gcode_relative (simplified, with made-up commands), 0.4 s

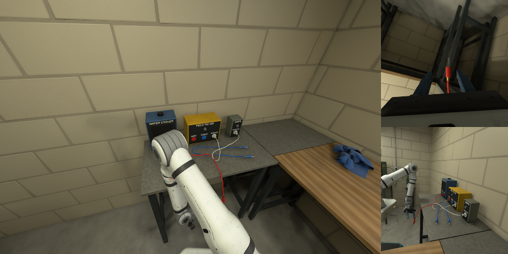R 372 20 741, 38 -81 -44, 75 55 -36, 55. Base. Camera 13 154 1488, 84 3 -54, 4 -100 0

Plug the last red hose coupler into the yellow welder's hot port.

G91 G1 X14.5 Y3.0 Z-17.2 A1.7 B-4.3 C0.5 S55.2
